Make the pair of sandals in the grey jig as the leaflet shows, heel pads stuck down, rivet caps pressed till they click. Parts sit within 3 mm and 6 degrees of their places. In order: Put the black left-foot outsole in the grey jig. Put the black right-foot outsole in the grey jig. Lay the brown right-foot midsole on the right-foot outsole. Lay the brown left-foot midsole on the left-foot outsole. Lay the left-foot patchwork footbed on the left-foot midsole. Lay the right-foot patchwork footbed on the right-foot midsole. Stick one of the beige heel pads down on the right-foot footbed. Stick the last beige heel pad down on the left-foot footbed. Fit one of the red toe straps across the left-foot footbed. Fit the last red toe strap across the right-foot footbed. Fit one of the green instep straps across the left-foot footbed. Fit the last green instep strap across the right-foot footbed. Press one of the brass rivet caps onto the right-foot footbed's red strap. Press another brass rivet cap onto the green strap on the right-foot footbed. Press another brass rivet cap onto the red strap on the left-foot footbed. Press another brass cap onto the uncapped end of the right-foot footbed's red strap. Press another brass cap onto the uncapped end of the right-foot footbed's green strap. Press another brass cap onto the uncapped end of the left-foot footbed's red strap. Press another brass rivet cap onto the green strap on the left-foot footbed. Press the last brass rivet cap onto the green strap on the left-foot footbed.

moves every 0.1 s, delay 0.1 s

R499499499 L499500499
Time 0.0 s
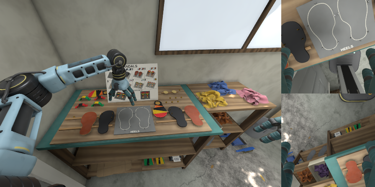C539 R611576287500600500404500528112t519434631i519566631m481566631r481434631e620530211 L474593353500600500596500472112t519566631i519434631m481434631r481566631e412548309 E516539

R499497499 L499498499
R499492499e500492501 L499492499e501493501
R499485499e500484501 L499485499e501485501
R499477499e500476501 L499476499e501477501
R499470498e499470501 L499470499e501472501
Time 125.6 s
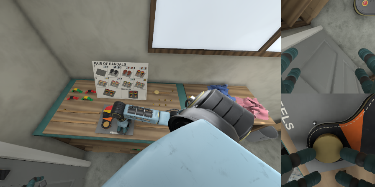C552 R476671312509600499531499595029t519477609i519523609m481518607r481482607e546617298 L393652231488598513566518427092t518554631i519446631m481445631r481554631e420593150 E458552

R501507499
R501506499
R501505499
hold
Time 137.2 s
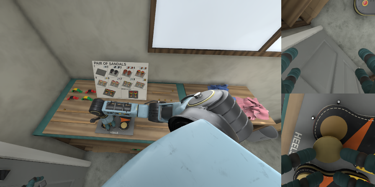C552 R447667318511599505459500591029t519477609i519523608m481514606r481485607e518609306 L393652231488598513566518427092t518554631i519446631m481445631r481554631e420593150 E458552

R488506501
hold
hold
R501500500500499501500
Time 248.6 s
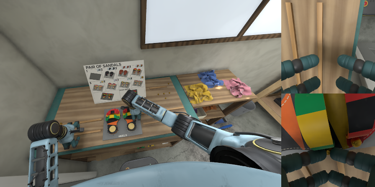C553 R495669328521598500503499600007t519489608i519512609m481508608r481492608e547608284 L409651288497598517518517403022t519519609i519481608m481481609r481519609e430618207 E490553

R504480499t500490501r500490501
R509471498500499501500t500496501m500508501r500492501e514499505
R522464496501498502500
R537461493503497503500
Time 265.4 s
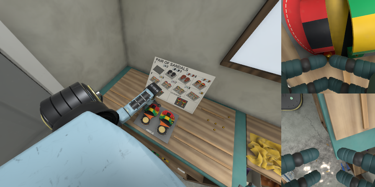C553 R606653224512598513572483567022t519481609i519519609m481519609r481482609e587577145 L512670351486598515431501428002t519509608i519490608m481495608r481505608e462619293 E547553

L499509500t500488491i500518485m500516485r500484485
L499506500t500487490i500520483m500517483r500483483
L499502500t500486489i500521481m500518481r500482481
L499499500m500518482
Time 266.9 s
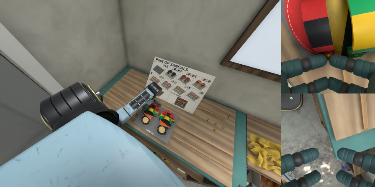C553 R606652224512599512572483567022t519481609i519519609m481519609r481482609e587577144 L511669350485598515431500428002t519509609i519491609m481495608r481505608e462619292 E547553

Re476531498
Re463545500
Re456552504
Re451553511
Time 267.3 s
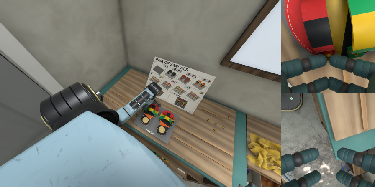C553 R606652224512598513572483568022t519481609i519519609m481519609r481482609e578588144 L511669350485598514431500428002t519509609i519491609m481495608r481505608e462619292 E547553

R499500498e449553518
Re448550525
Re448547531
Re449542537
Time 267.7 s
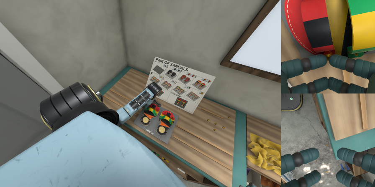C553 R606652224511598513572483568022t519481609i519519609m481519609r481482609e566600148 L511669350485598515431500428002t519509609i519491609m481495608r481505608e462619292 E547553

R498500499e454535539
Re468523529
hold
hold
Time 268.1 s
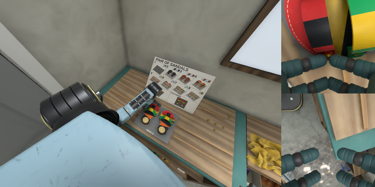C553 R606652224511598513572483567022t519481609i519519609m481519609r481482609e550613160 L511669350485598514431500428002t519509609i519491609m481495608r481505608e462619292 E547553

hold
hold
hold
L499501499t500496497i500505496m500505496r500495496
L499503499t500500501i500499500m500499500r500500499
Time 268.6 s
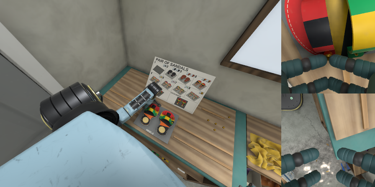C553 R606652224512598513572483567022t519481609i519519609m481519609r481482609e550613160 L511669350485598514431500428002t519509609i519491609m481495608r481505608e462619292 E547553

Lt500502500i500498500m500498500r500502500
L499501499t500505500i500496500m500496500r500504500
L499496499t500510500i500490500m500489500r500511500
R499500499 L499491500i500492500m500489500r500511500
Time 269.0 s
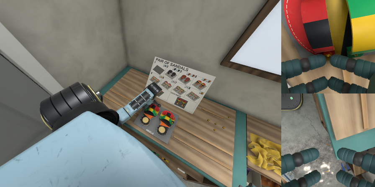C553 R606652224512598513572483567022t519481609i519519609m481519609r481482609e550613160 L511669350485598514431500428008t519512609i519488609m481492608r481508608e462619292 E547553

L499483500
L498476499
L495465496500501498500
L491458492499501495500
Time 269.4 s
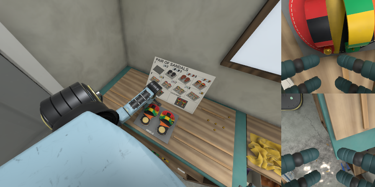C553 R606652224512598513572483567022t519481609i519519609m481519609r481482609e550613160 L511664350486598515431501428021t519519609i519481609m481482609r481518609e462619292 E547553

L481460483499503490500
L473468476498504486500
L468480472498504484500
L469490474498504485500
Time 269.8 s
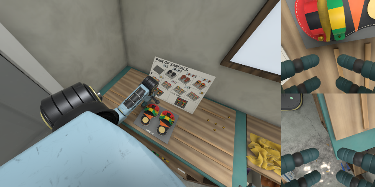C553 R606652224512598513572483567022t519481609i519519609m481519609r481482609e549613160 L506652345498599514429508430022t519519609i519481609m481481609r481519609e452620285 E547553

L475499479498503488500
L483503485499503491500
L490503492
hold
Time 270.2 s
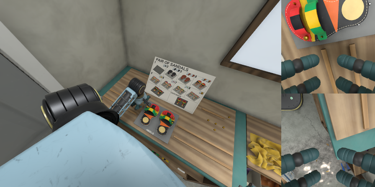C553 R606652224512598513572483567022t519481609i519519609m481519609r481482609e550613161 L499651339511599512428517432022t519519609i519481609m481481609r481519609e445618276 E547553

hold
hold
hold
B500499502
B499498508
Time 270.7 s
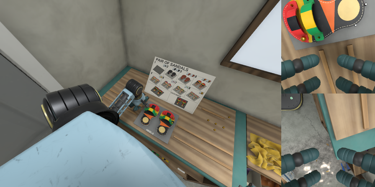C553 R606652224512598513572483567022t519481609i519519609m481519609r481482609e550613160 L498652338513598512428517433022t519519609i519481609m481481609r481519609e444618275 E547553

B499495518
B498492528
B497489537
B497487545
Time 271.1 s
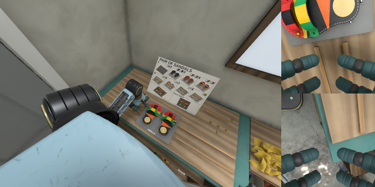C553 R606652224512598512572483567022t519481609i519519609m481519609r481482609e551613160 L498652338513598512428517433022t519519609i519481609m481481609r481519609e444618273 E547553

B497485553
B496483560
B496481566
B496480571
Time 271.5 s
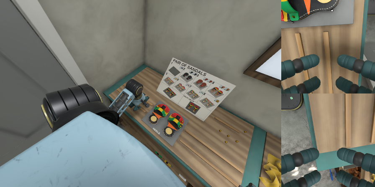C553 R606652224512598513572483567022t519481609i519519609m481519609r481482609e552613161 L498652338513598512428517433022t519519609i519481609m481481609r481519609e443618273 E547553

B496479575
L500500499 B495478578
B495477579
B495477580
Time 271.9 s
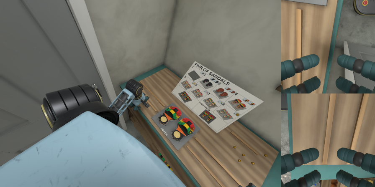C553 R606652224512598513572483567022t519481609i519519609m481519609r481482609e550613160 L498652338513598512428517433022t519519609i519481609m481481609r481519609e444618275 E547553

B496477580
B496477579
B496478575
B496480571
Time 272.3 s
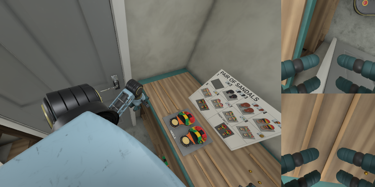C553 R606652224512598513572483567022t519481609i519519609m481519609r481482609e552613161 L498652338513598512428517433022t519519609i519481609m481481609r481519609e443618273 E547553

B496481566
B496483561
B496485554
B497487546
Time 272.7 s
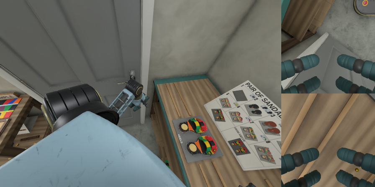C553 R606652224512598513572483567022t519481609i519519609m481519609r481482609e551613161 L498652338513598512428517433022t519519609i519481609m481481609r481519609e443618274 E547553

B498489537
B498492528
B498495519
B499497510
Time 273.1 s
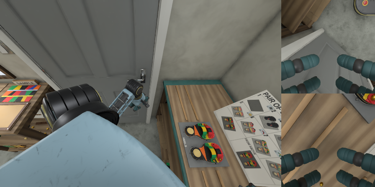C553 R606652224512598513572483567022t519481609i519519609m481519609r481482609e550613161 L498652338512598512428517433022t519519609i519481609m481481609r481519609e443618275 E547553

hold
hold
hold
E493500
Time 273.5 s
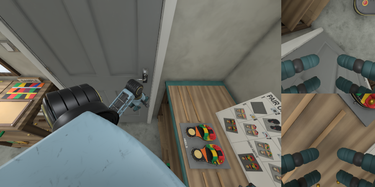C553 R606652224512598513572483567022t519481609i519519609m481519609r481482609e550613160 L498652338513598512428517433022t519519609i519481609m481481609r481519609e444618275 E547553

E473500
E445500
E413500
E385500
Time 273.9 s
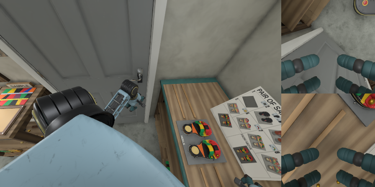C553 R606652239510598514562483577022t519481609i519519609m481519609r481482609e559613168 L483652337511598514438517423022t519519609i519481609m481481609r481519609e438618267 E539553

E363500
E348500
E342500
E345500
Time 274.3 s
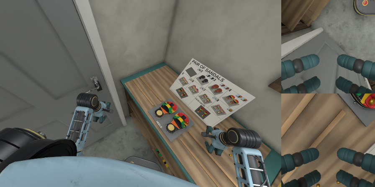C553 R583652297500598517508483598022t519481609i519519609m481519609r481482609e584613213 L426652310501598517492517402022t519519609i519481609m481481609r481519609e429618227 E505553

E357500
E377500
E404500
E436500
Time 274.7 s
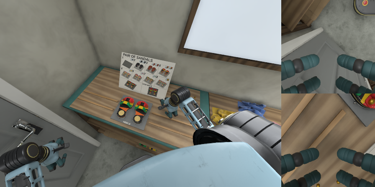C553 R530652333490598514450483585022t519481609i519519609m481519609r481482609e579613264 L394652254491598515550517415022t519519609i519481609m481481609r481519609e444618187 E470553

hold
hold
hold
hold
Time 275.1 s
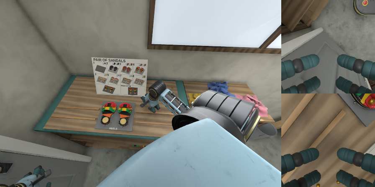C553 R513652337488598513437483576022t519481609i519519609m481519609r481482609e573613277 L392652236489598513563517424022t519519609i519481609m481481609r481519609e452618178 E460553

hold
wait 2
R506498503500500499500
R513496508500500497500
R524495515500500495500
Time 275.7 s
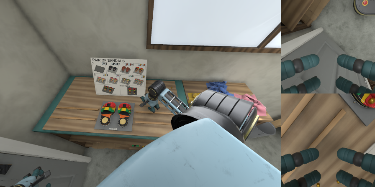C553 R513652338489599513437483576022t519481609i519519609m481519609r481482609e573613277 L392652236489598513563517424022t519519609i519481609m481481609r481519609e452618178 E460553

R535496522500500493500
R545497529501500491500
R552498534501499489500
R556500536501499489500
